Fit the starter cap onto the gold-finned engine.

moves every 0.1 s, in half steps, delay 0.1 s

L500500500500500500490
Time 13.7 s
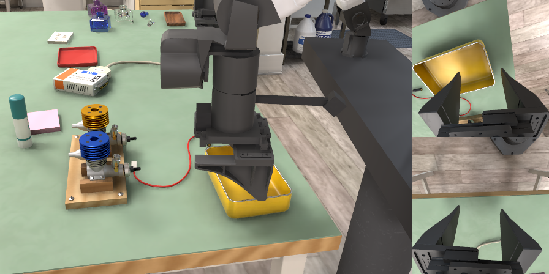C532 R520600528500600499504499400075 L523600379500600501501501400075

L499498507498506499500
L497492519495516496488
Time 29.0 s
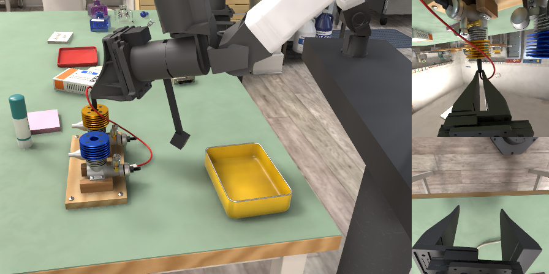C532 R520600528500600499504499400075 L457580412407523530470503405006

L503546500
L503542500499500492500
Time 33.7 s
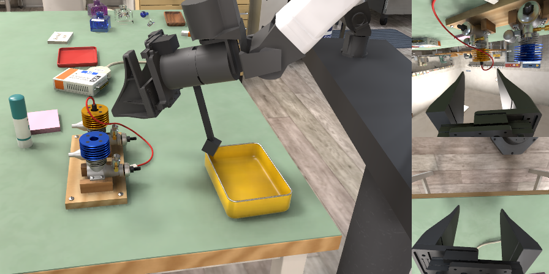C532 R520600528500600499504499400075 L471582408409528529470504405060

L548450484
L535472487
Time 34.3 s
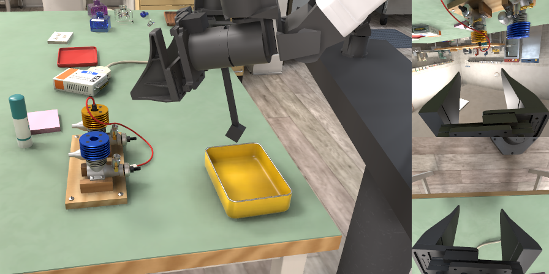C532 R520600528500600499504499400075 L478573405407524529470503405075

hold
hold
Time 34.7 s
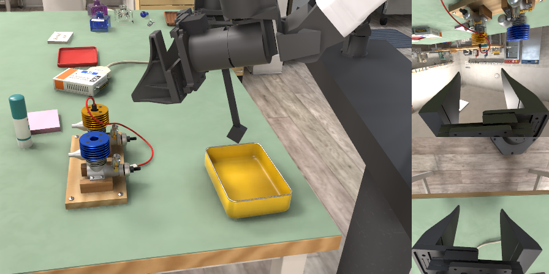C532 R520600528500600499504499400075 L479573405408525529470503405075

hold
hold
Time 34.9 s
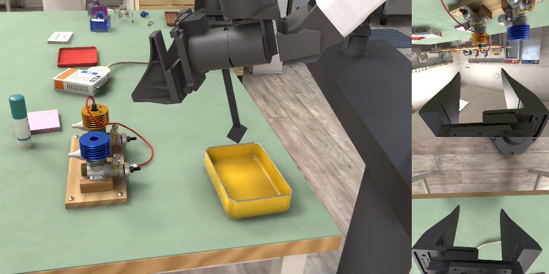C532 R520600528500600499504499400075 L479573405408525529470503405075

hold
hold
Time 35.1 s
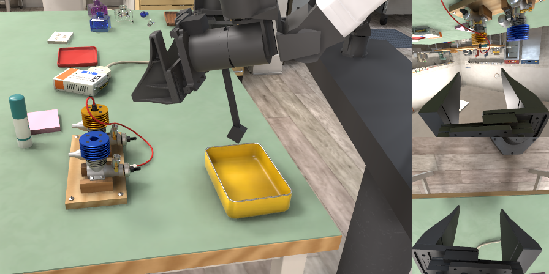C532 R520600528500600499504499400075 L479573405408525529470503405075

done
